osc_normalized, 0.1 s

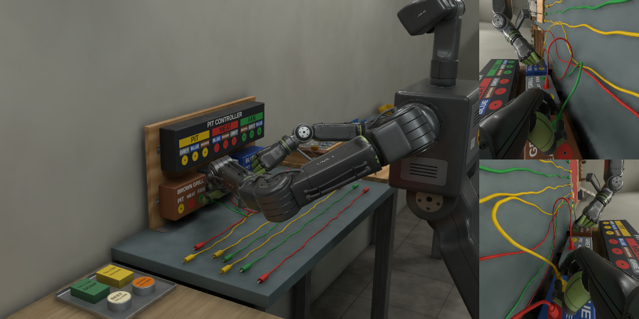R 637 -138 60, 70 3 -72, -3 100 1, 3, tips 17 34 106, 18 58 108, 6 45 63, -10 43 56, -22 42 51. L 643 133 61, 72 -1 -70, 1 100 0, 3, tips 18 -34 107, 19 -59 108, 6 -45 63, -10 -43 56, -22 -42 51. Base. Camera -276 1438 653, 50 -82 -28, -85 -52 0

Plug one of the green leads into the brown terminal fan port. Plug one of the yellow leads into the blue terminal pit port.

[0.005, -0.003, -0.003, 0.000, 0.000, 0.000, 1.00, 0.000, 0.000, 0.000, 0.000, 0.000, 0.000, 0.000, 0.000, 0.000, 0.000, 0.000, 0.000, 0.000, 0.000, 0.000, 0.013, 0.000, 0.000, 0.000, 0.000, 0.000, 1.00, 0.000, 0.000, 0.000, 0.000, 0.000, 0.000, 0.000, 0.000, 0.000, 0.000, 0.000, 0.000, 0.000, 0.000, 0.000, 0.000, 0.000, 0.000]
